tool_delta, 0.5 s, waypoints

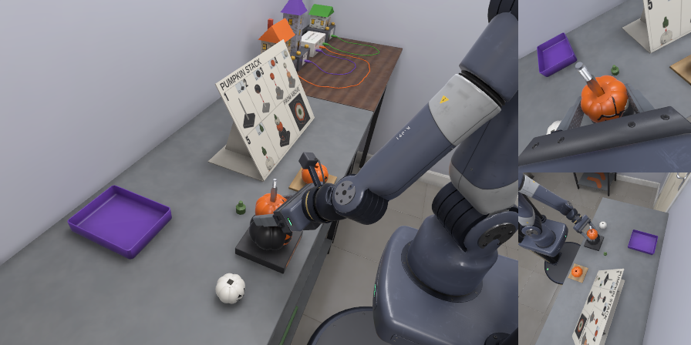R 45 515 513, -59 64 50, 65 1 76, 72. Base. Camera 630, 2 63 78, 100 -3 0

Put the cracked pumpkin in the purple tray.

R592495433500501500487 B500500500
